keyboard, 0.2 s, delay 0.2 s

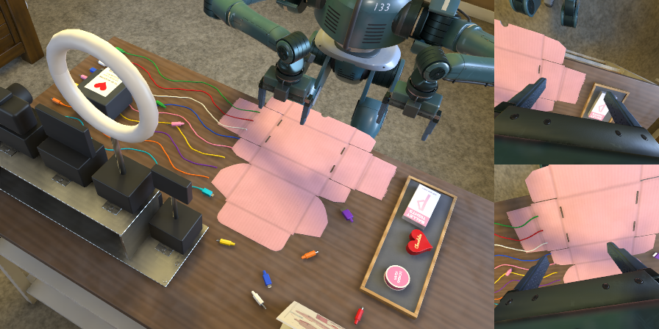R 146 875 861, 0 100 0, 90 0 -44, 110. L 455 861 810, 0 100 0, 90 0 -44, 110. Base. Camera 1007, 5 79 61, 100 -6 0

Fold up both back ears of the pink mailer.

R> a31 f13 w4 e1 x38 L> a24 f15 s30 e1 x39
